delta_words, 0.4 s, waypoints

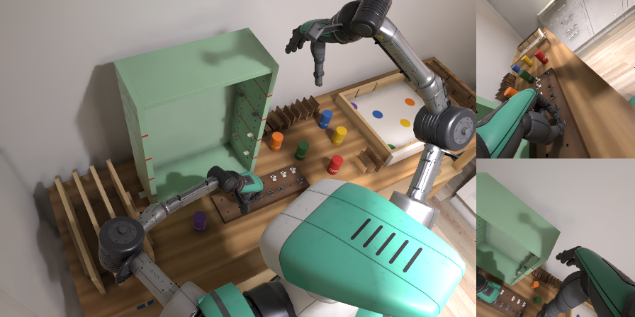R 208 568 673, 0 100 0, -46 0 89, 96, tips 15 -12 123, 21 106 124, 4 106 125, -13 107 122, -28 104 102. L 150 1084 601, 5 100 1, -86 5 -51, 1, tips 15 -35 124, 16 -59 126, 7 -44 69, -10 -41 61, -22 -40 56. Base. Camera 1126, 8 81 57, 99 -10 0

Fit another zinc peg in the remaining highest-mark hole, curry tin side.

R right 0 L up 5 close 1t500494498i501506498m500500500r500500500l500500500 B500500500
